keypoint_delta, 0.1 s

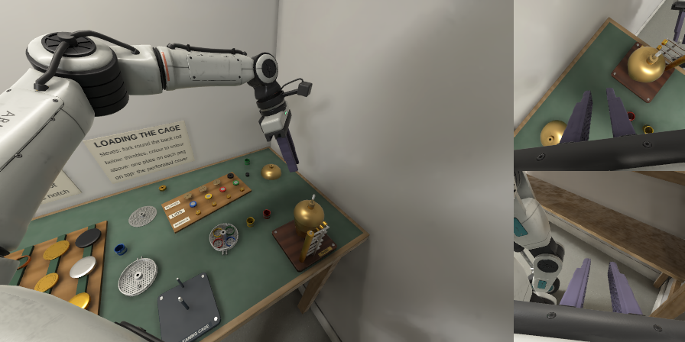R 212 658 19, -78 46 44, 49 0 87, 30. L 107 323 423, 38 92 -10, -25 0 -97, 25. Base. Camera 1361, 0 64 77, 100 0 0

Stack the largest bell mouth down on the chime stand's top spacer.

R500500500 L479522544523497527499496530
